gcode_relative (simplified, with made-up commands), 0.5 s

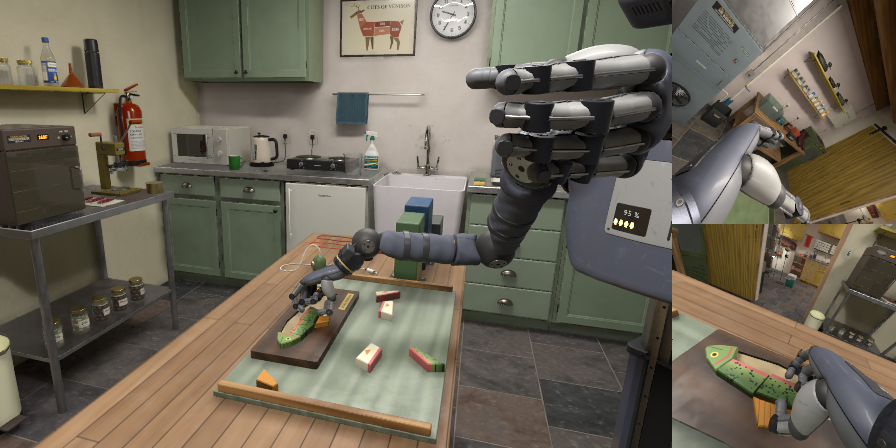R 343 -596 861, 30 18 -94, 66 -75 7, 19, tips 17 23 106, 17 70 108, 6 44 68, -10 42 60, -22 41 55. L 572 79 1370, 77 -63 -1, -63 -77 12, 96, tips 15 12 123, 21 -106 124, 4 -106 125, -13 -107 122, -28 -104 102. Base. Camera 826 288 1358, -51 -82 -26, -85 53 1

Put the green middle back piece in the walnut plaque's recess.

T1 G91 G1 X0.0 Y0.0 Z0.0 A0.0 B0.0 C0.0 S25.8
T1 M100 (thumb) -1.0 -4.2 -0.1
T1 M100 (index) 0.0 2.8 0.2
